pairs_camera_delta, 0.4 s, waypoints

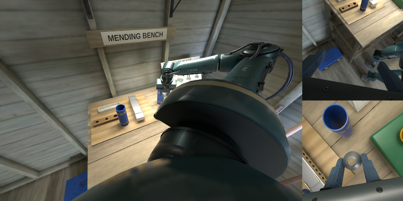R 88 -45 668, 2 51 86, 100 5 -5, 35. L -425 242 77, 23 12 97, 93 26 -26, 110. Base. Head -57 41. Camera 578, 0 -75 -66

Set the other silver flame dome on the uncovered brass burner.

R: position x=+136 y=+0 z=+17 rotation rx=+0.0 ry=+8.9 rz=+7.5 grip=-10 | L: position x=+0 y=+0 z=+0
